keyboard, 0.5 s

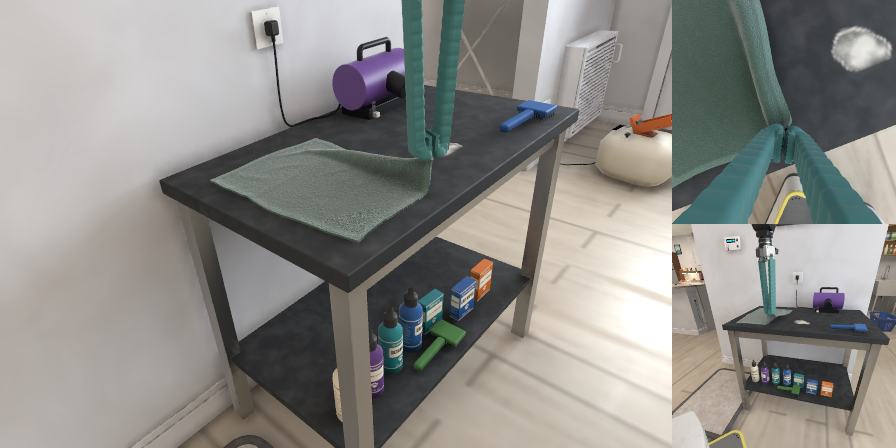R 145 332 811, 0 100 1, 95 0 31, 0. Camera 1202, -4 51 86, 100 7 0

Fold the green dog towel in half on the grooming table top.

> a42 r18 s44 q20
